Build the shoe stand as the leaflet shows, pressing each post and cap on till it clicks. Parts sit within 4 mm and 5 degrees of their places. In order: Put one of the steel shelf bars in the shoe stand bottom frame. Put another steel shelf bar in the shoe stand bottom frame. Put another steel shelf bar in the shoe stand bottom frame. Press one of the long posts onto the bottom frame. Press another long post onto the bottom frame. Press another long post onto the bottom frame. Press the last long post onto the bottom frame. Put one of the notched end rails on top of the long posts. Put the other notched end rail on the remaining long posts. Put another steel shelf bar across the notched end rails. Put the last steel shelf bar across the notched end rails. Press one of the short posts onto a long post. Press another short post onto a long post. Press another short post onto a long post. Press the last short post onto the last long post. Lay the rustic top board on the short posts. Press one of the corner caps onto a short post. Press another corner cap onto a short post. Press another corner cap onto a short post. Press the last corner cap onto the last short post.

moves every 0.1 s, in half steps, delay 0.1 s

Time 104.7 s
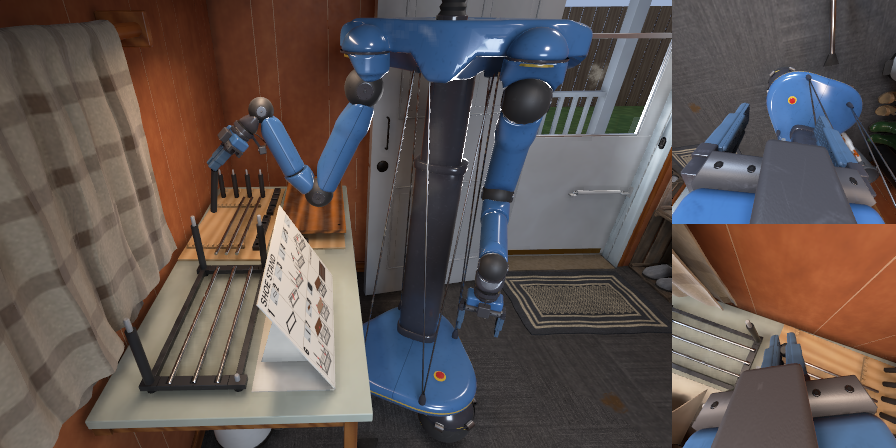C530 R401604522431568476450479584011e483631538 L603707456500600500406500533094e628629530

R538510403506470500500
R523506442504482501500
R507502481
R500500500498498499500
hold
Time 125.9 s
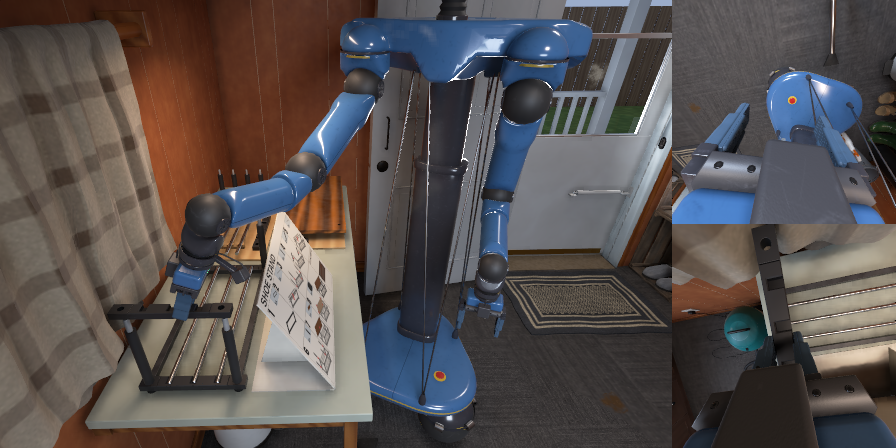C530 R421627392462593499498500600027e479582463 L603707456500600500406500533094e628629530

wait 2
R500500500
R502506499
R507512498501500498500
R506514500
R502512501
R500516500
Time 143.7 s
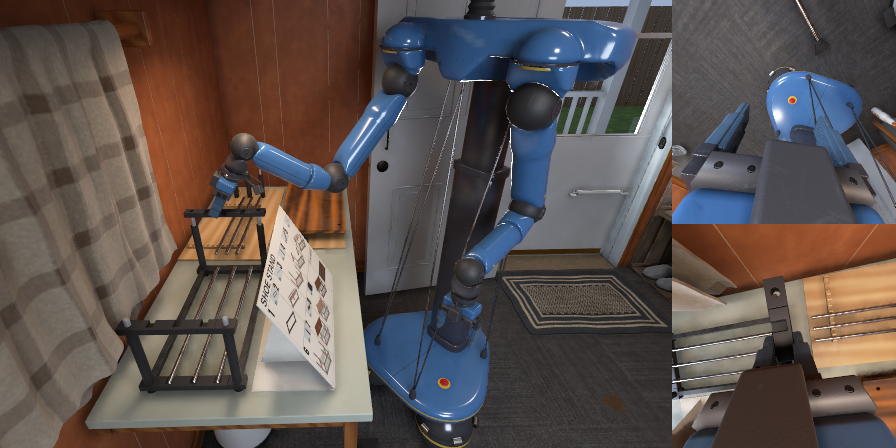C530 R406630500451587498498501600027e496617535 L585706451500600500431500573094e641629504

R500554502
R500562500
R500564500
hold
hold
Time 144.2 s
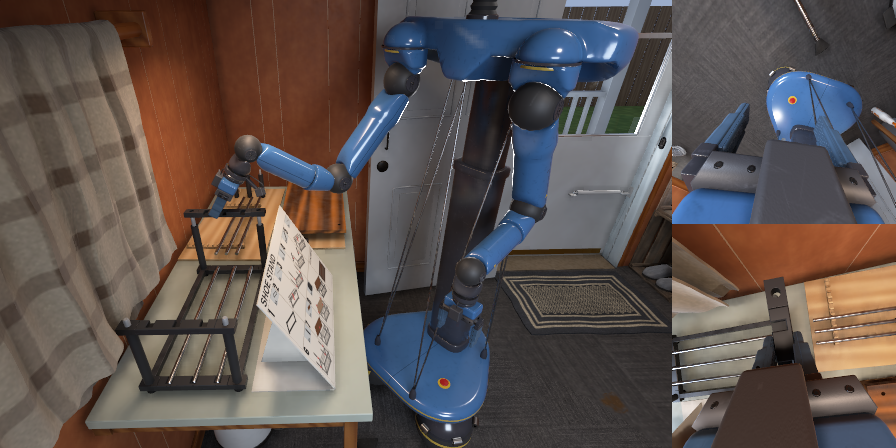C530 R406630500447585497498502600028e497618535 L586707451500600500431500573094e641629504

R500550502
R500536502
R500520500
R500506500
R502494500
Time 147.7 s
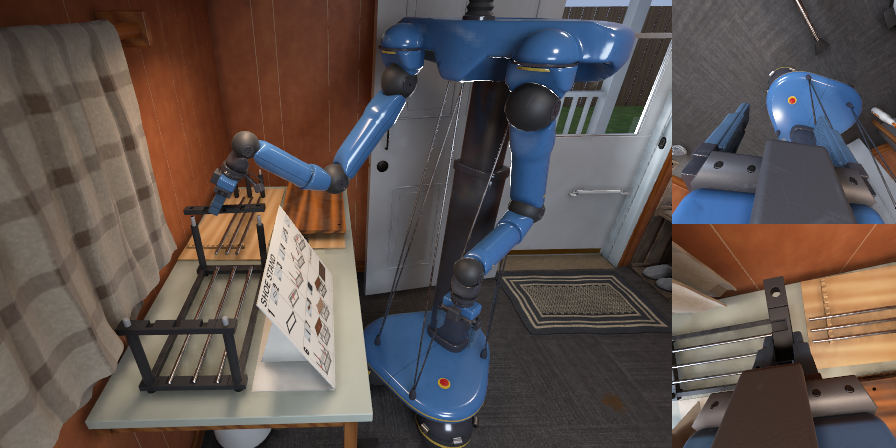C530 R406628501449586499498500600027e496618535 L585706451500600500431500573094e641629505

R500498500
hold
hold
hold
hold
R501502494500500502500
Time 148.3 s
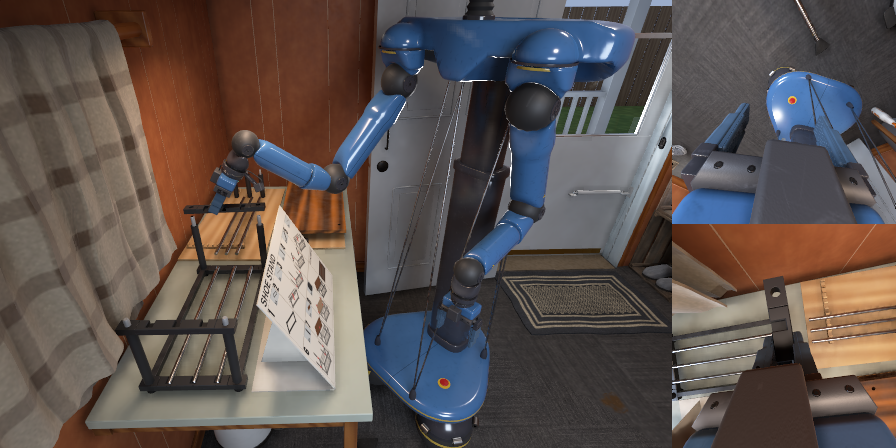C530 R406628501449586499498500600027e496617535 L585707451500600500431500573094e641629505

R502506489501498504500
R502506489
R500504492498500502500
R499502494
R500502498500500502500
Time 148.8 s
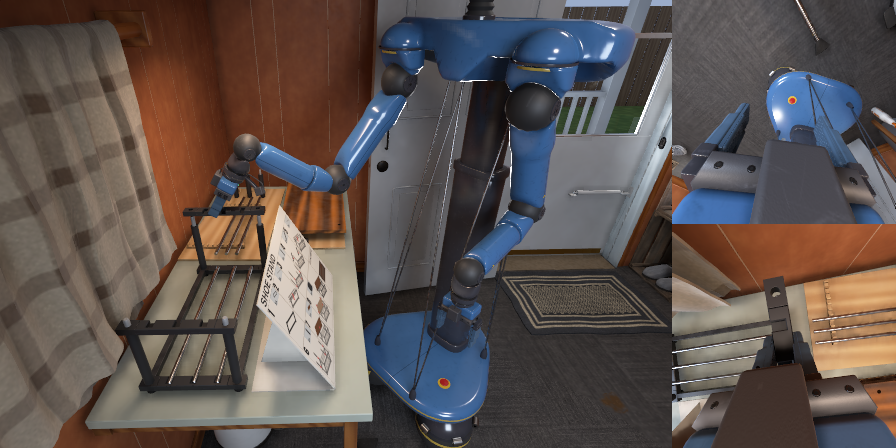C530 R406629499447585499497500600027e497618534 L585707451500600500431500573094e641629505

hold
hold
R502498500
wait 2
R500506500
R500512500
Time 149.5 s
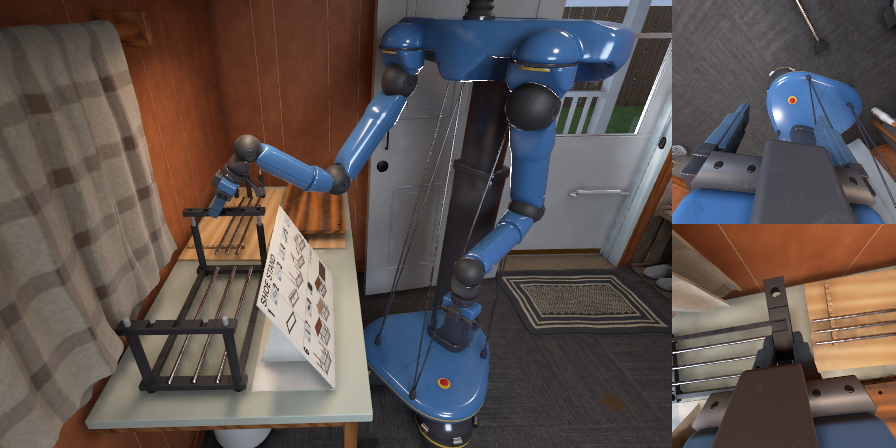C530 R406629498447585499497499600027e498618534 L585707451500600500431500573094e641629504

R500512500
R500512500
R502516500
R502522500500500498500
R500522500
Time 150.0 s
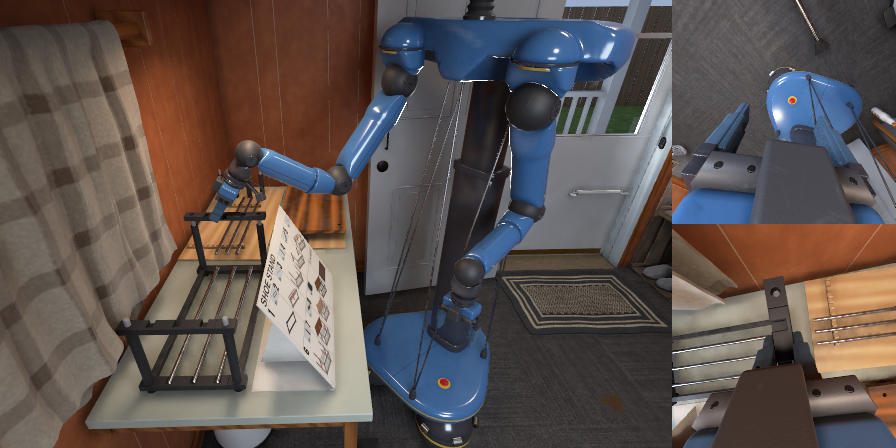C530 R406634499447585499498499600027e499619535 L585707451500600500431500573094e641629504

R500520500
R500518500
R502516500
hold
R500502500
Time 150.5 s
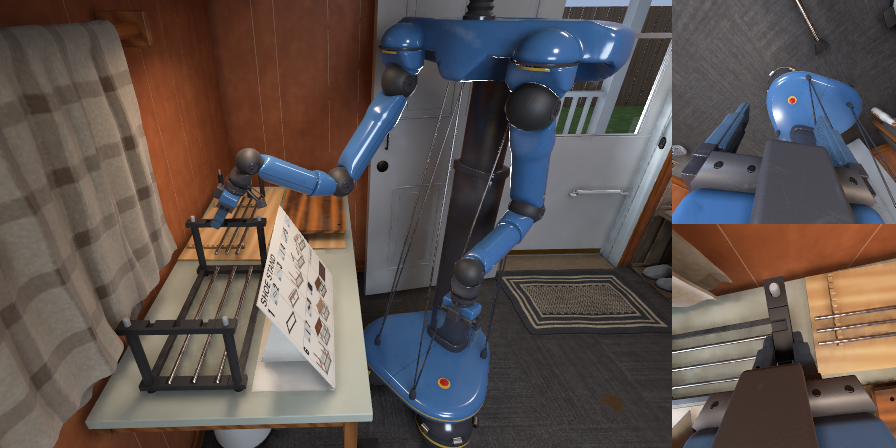C530 R406639499447585499498499600027e500621536 L585707451500600500431500573094e641629504

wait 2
R500502500500500500523
R500500500
hold
R502498500
R512480500
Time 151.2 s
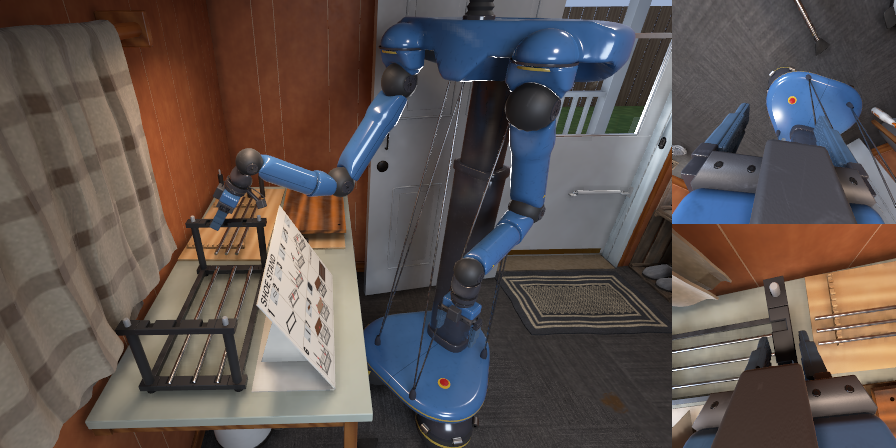C530 R406639498447585499498499600049e500621536 L585707451500600500431500573094e641629504

R523462503500498500500
R532452516502490498500
R535454532504482497500
R528474547503474495500
R516498558505468495473
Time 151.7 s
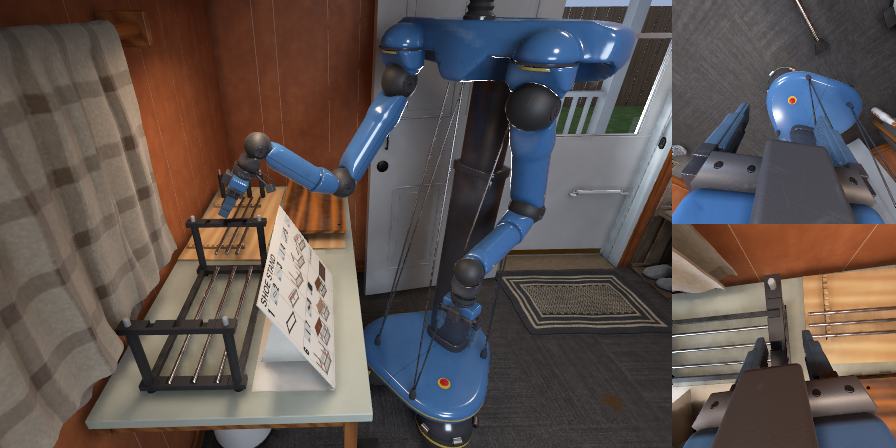C530 R413629503448585495488498599050e502622537 L585707451500600500431500573094e641629504

R506516560505464495500
R502528561505464493500
R498534562507464494500
R498538560507464494500
R496540560505466495500
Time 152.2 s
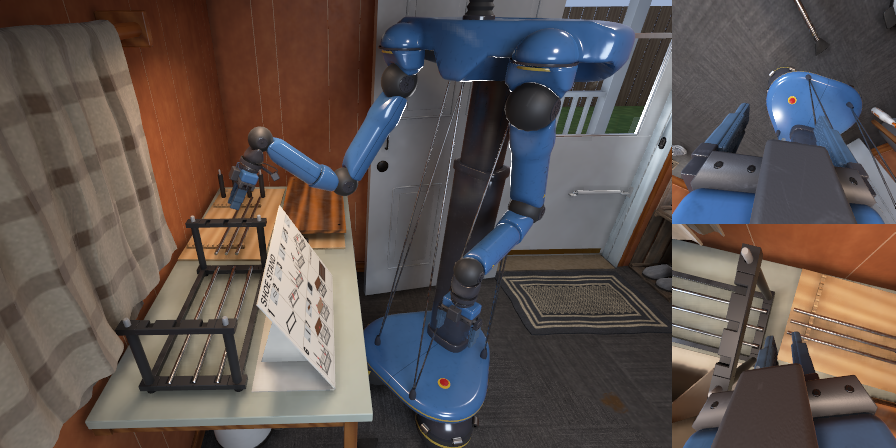C530 R414635520457589483454494589023e504626549 L585707451500600500431500573094e641629505

R496542562505466495500
R496542562505464495500
R494542562505464495500
R495540564507464494500
R497538564507464494500
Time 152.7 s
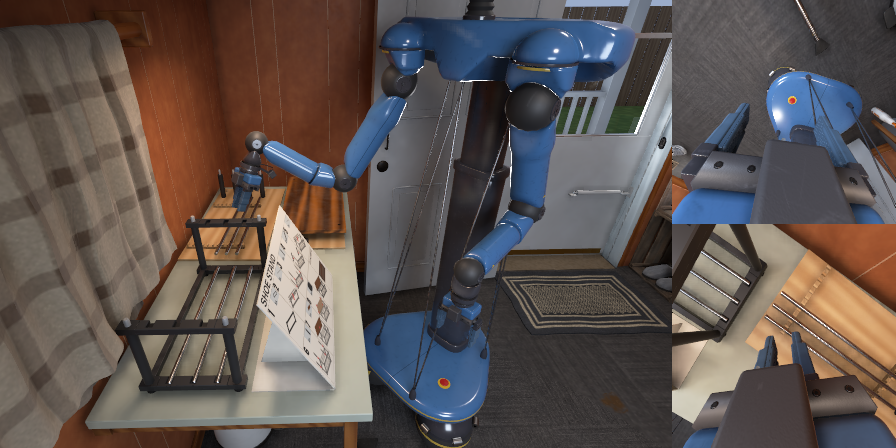C530 R413647538469592475427494568023e504627558 L585707451500600500431500573094e641629505

R497538564505464495500
R497538566505464495500
R498536568507466494500
R498536568507466494500
R498534568507464494500
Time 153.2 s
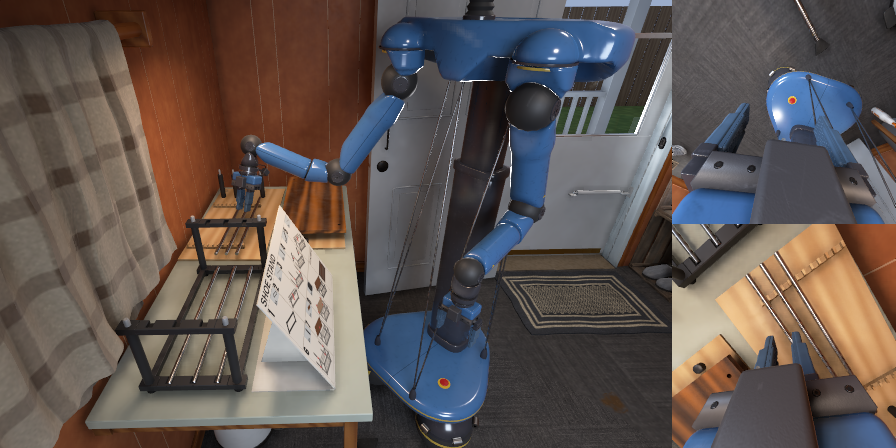C530 R412658556483594471408495538023e499624566 L585707451500600500431500573094e641629505

R498532570507464494500
R498530570505466495500
R499526566505468495500
R500518549505476497500
R500510529504484497500
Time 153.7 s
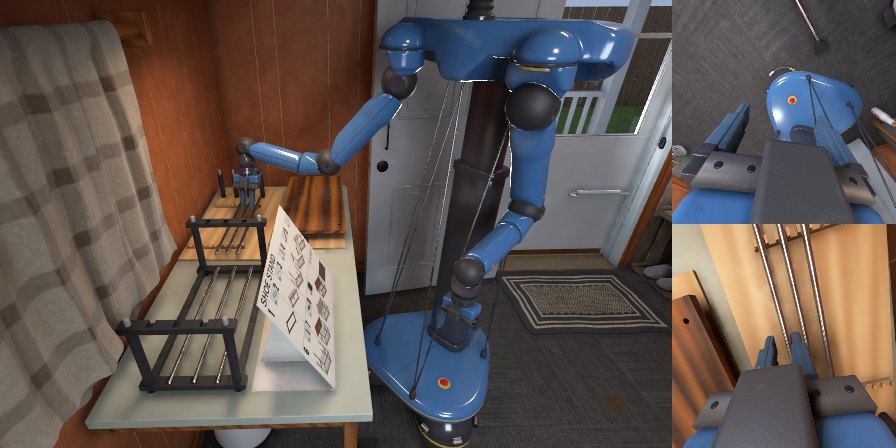C530 R411666575498596473400499507023e491618574 L585707451500600500431500573094e641629505

R501506514502492500500
R502502508
R501500504500498500500
hold
hold
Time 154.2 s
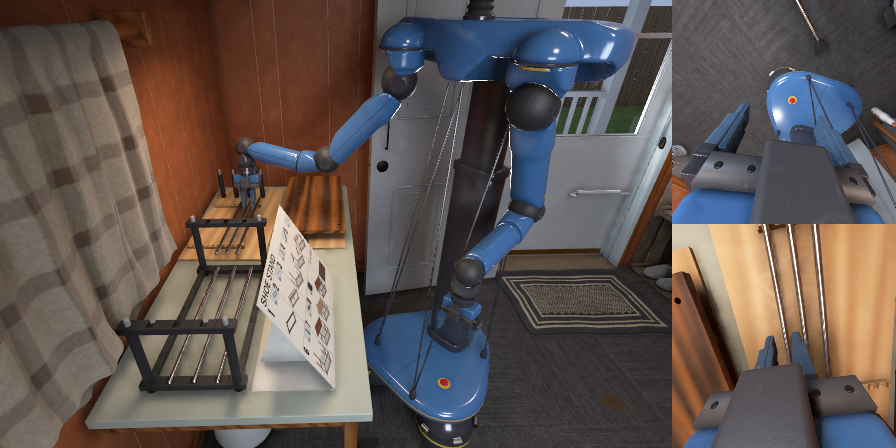C530 R411667578500596474400500500023e489616576 L585707451500600500431500573094e641629504

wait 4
R500500498
hold
hold
hold
R499518496
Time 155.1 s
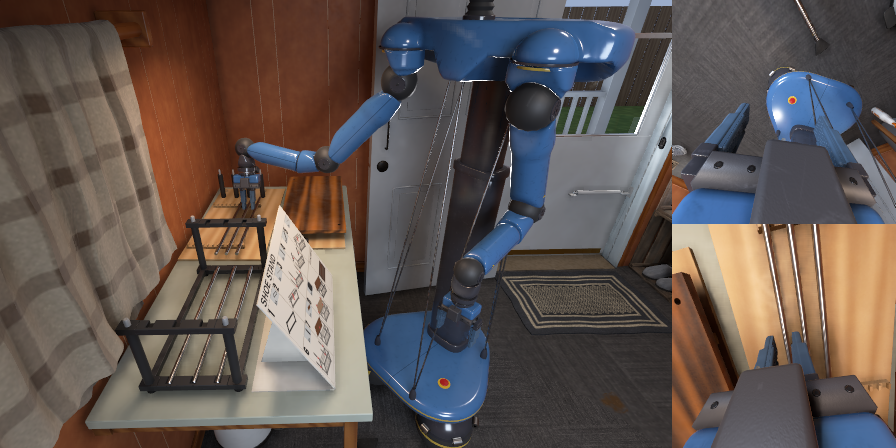C530 R411668577500596474400500501023e489616576 L585707451500600500431500573094e641629504

R500538490502502500500
R499548486
R499550486
R500542488
R500532490
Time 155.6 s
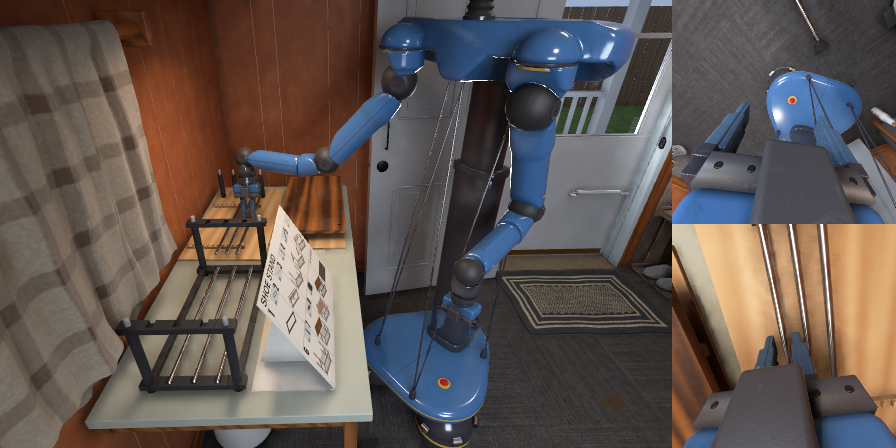C530 R411678575500597474400501501023e489616574 L585707451500600500431500573094e641629504

R501516496500500502500
R500504500
R500500500
R500500500500500500477
hold
R500498500
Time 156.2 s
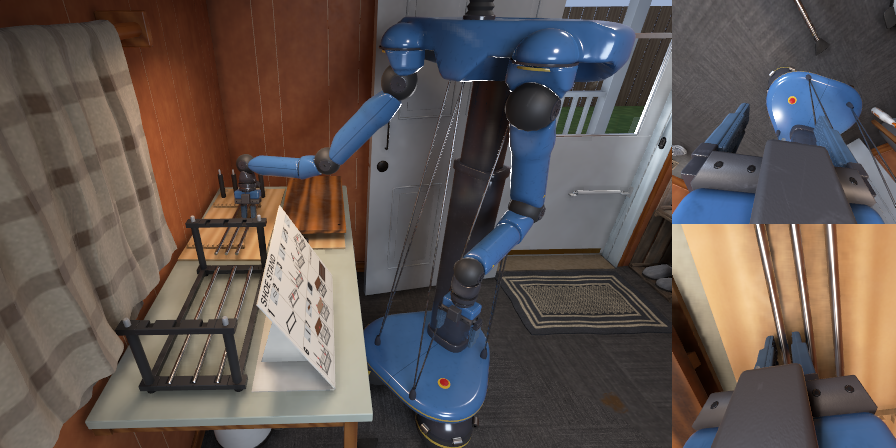C530 R411682574499597475400500501023e489617574 L585707451500600500431500573094e641629504

hold
hold
hold
hold
hold
R500480500
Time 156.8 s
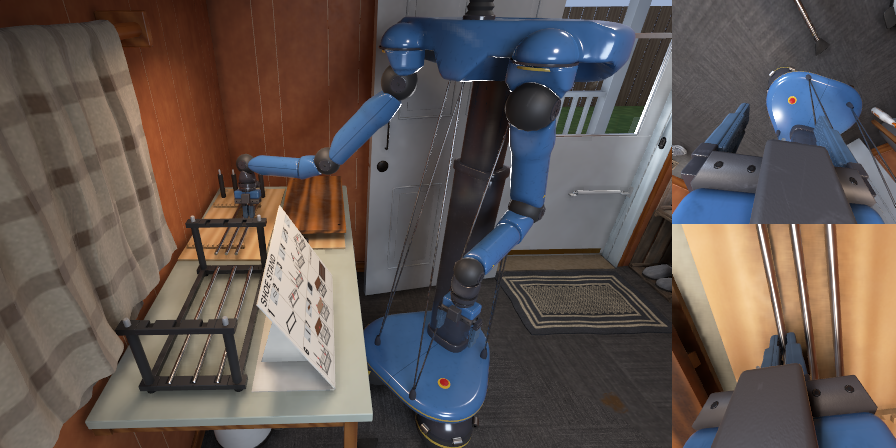C530 R411682574499597475400500501011e489617574 L585707451500600500431500573094e641629504

R500456498
R499434494499500504500
R496418491500500510500
R493406485501500516500
R492398479500498522500
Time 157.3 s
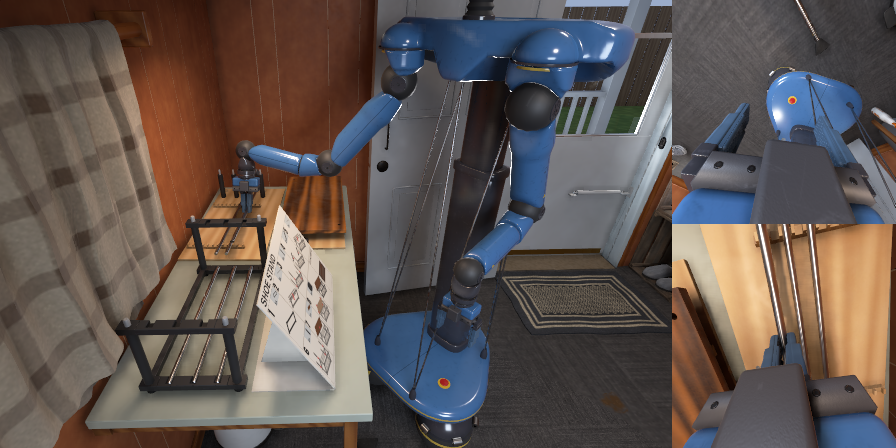C530 R410666572494597475400494502011e491619573 L585707451500600500431500573094e641629504

R491396475499498525500
R490398473499498523500
R490404461500500520500
R491410445500500520500
R491426426500498518500
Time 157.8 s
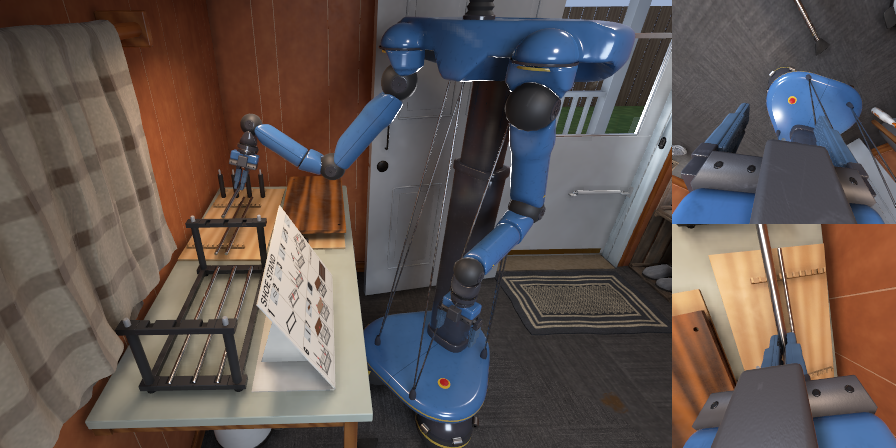C530 R407638563473593475404472501011e494621570 L585707451500600500431500573094e641629504

R493444414499498515500
R494460403500498510500
R495474397500498508500
R497488396
R497498396498500502500
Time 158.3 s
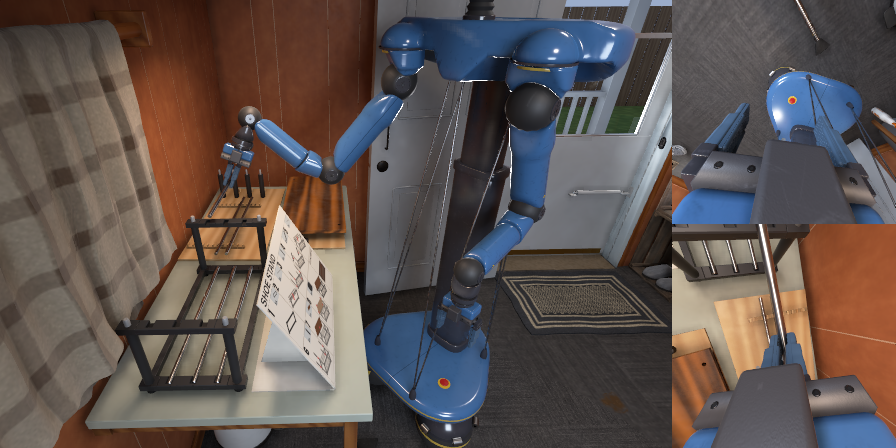C530 R406626537463589474408461499011e492620559 L585707451500600500431500573094e641629504

R497502395499500504500
R499502394
R499502394500498502500
R497502395499498504500
R495504395
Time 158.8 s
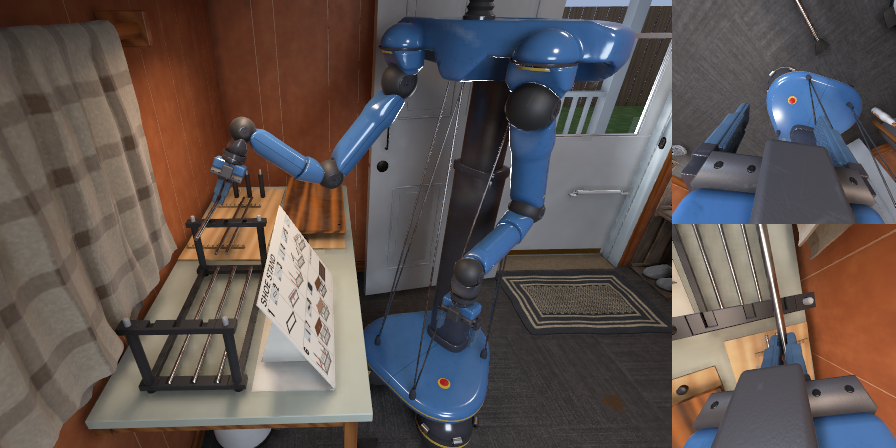C530 R405626508461588474409459499011e492618546 L585707451500600500431500573094e641629504

R495502395499500506500
R495500395500498508500
R493500395500498508500
R493500395500500508500
R491500396500500508500
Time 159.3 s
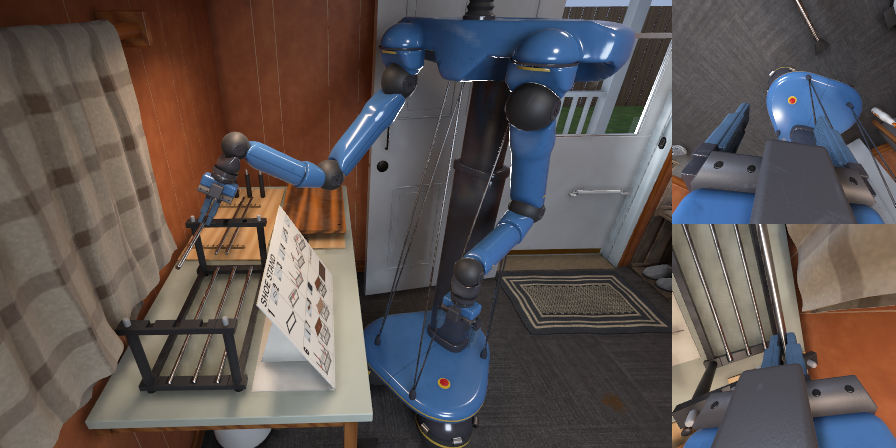C530 R404627478456586474411454499011e492613531 L585707451500600500431500573094e641629504

R491498396500498510500
R489498398498498511500
R490502402498500511500
R493506414500500510500
R495514446
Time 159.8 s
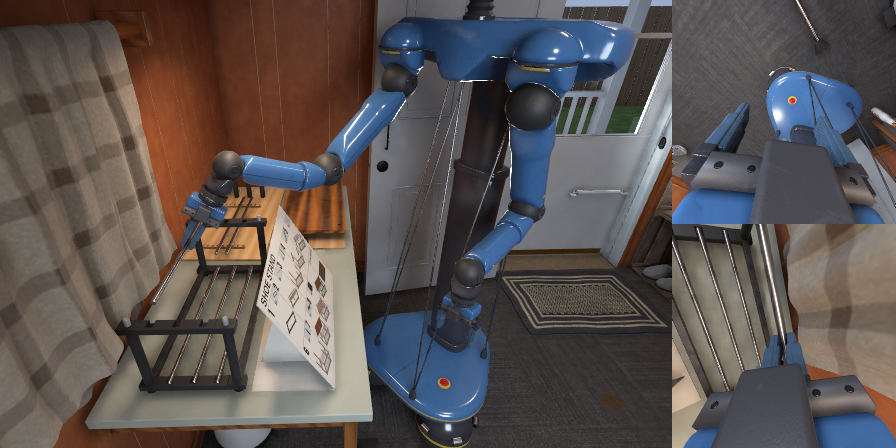C530 R402628449448581474416446498011e491602516 L585707451500600500431500573094e641629504

R496522478
R497518496
R498510500
R500504502
R500498502500500502500
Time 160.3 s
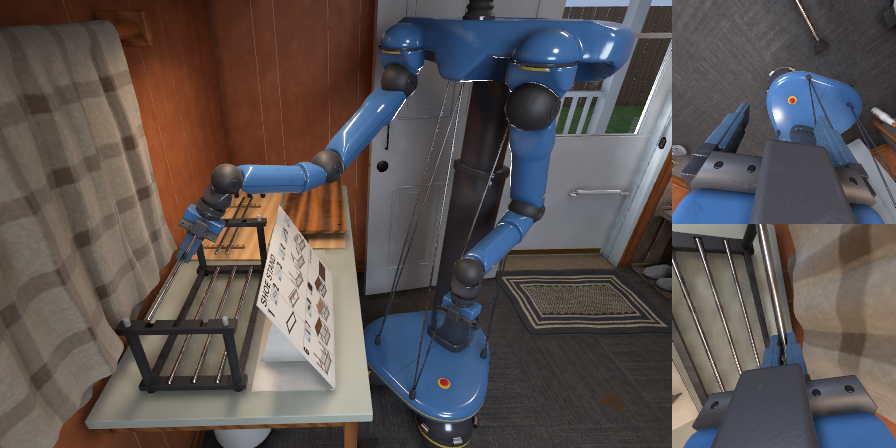C530 R401633444447581473417445498011e491598512 L585707451500600500431500573094e641629504

R500498500
hold
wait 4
R500498502
hold
hold
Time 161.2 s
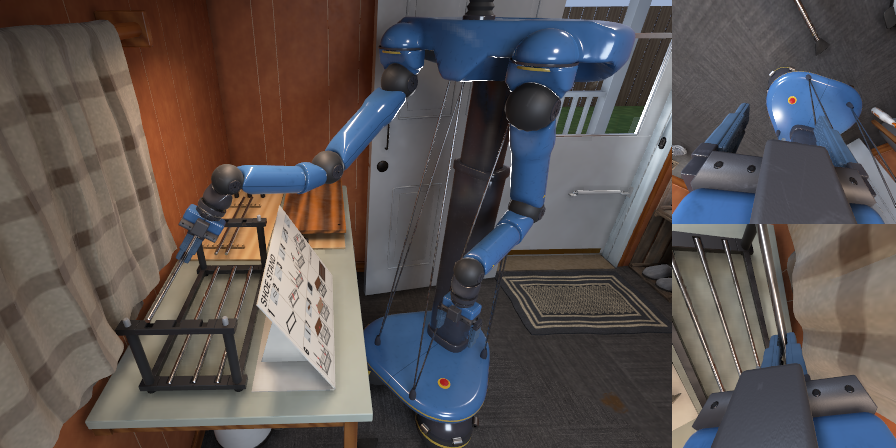C530 R401632444446580474417444498011e491599512 L585707451500600500431500573094e641629504

hold
R499504504
R495508505502500500500
R496510503
R498508500
R500508502
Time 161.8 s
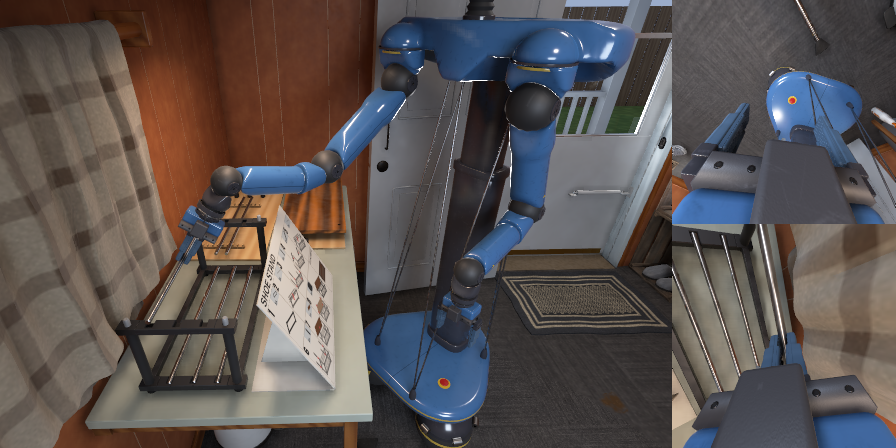C530 R400634445447581474417444497011e491598512 L585707451500600500431500573094e641629504

R502506500
R501504496
R501502494
R501504496
R502508498498500500500
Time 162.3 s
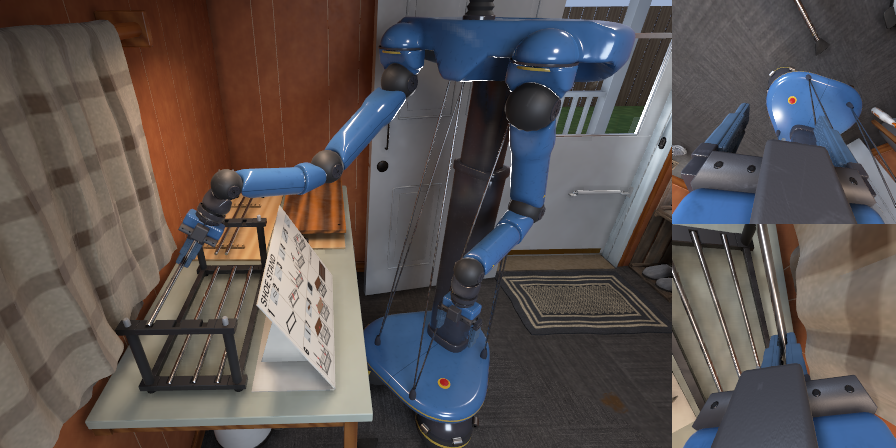C530 R400636444447581474417444497011e491598512 L585707451500600500431500573094e641629504

R500510502
R500508502498500500500
R500504502
hold
hold
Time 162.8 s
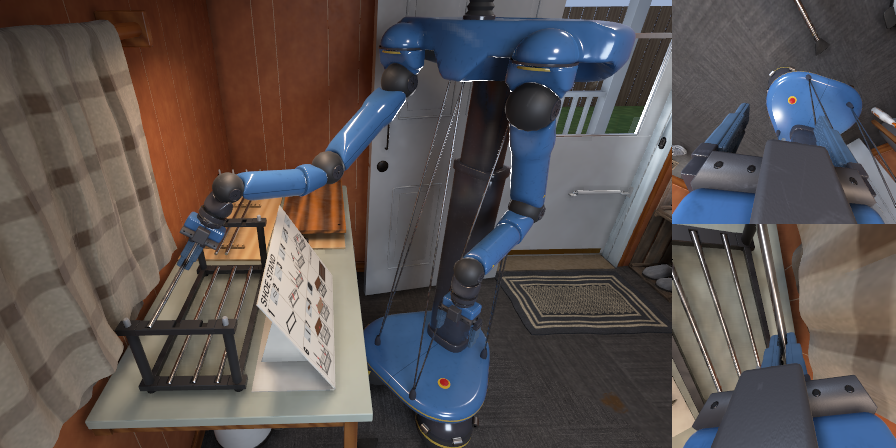C530 R400638444446580473417444498011e491599513 L585707451500600500431500573094e641629504

R500500500500500498518
hold
hold
R500496502
R511482506
R522468516
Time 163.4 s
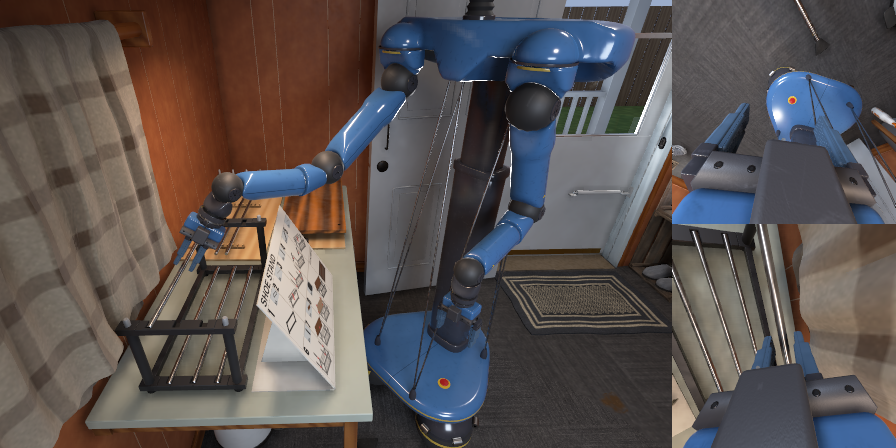C530 R400638444447580473417444498029e491599513 L585707451500600500431500573094e641629504

R521464541502500498500
R514466567503502493500
R507474586504502489500
R500484600505502487494
R497488605505502487500
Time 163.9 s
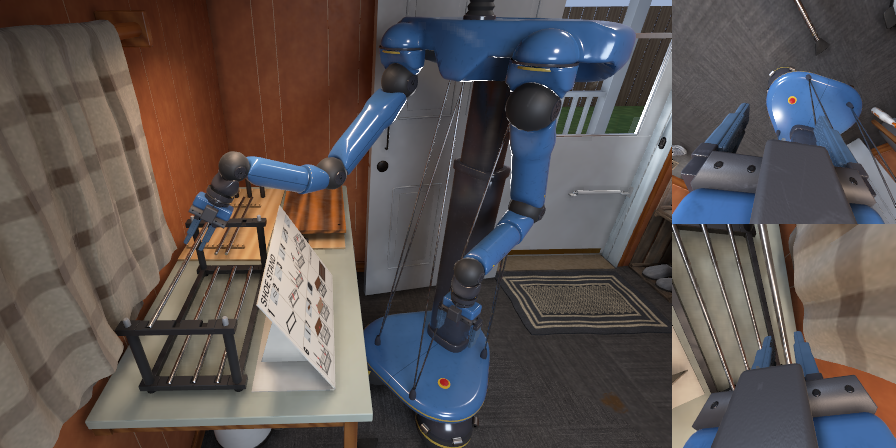C530 R405629458450583475415448498029e493607520 L585707451500600500431500573094e641629504

R497488603505502487500
R497492605507502486500
R497498605507502486500
R497506605505502487500
R499514602505504487500
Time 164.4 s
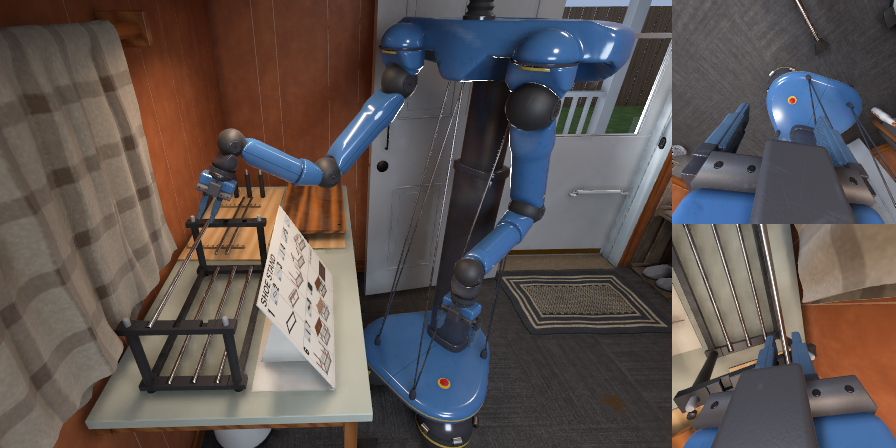C530 R404627487461590481409459497023e489611532 L585707451500600500431500573094e641629505

R499522602507504486500
R498528600507502486500
R499534596505502487500
R501542594505502487500
R500548592505502487500
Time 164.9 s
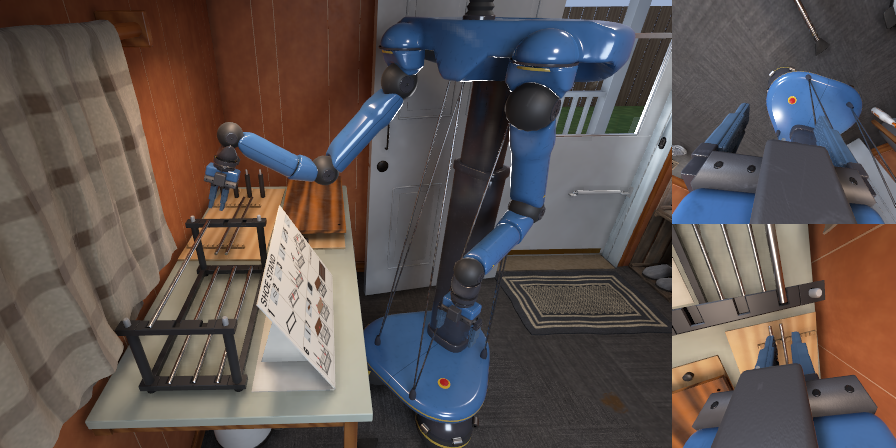C530 R403634515472595486404471498023e488614544 L585707451500600500431500573094e641629505

R500550590505502487500
R500552588506504489500
R500552588506504489500
R500552588508502488500
R500550588506502489500
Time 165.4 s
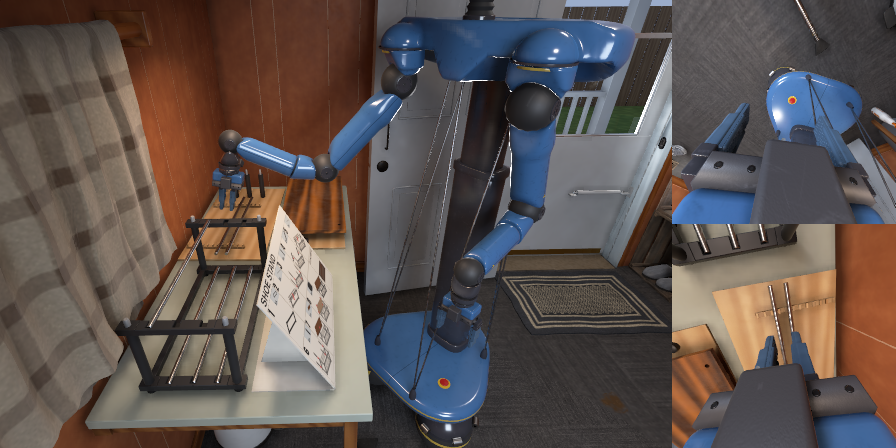C530 R403648540484598492401484499023e487616555 L585707451500600500431500573094e641629505

R500550588506502489500
R498550588506502489500
R497548586506502489500
R498544580506502489500
R499532557504502491500
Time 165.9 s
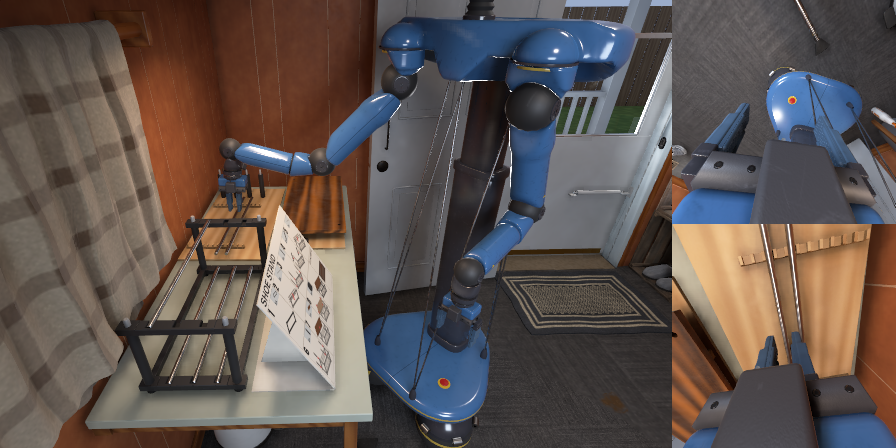C530 R402662565495600497400495500023e484613564 L585707451500600500431500573094e641629505

R499520535
R500510518502500500500
R502504508502500500500
R499500504
hold
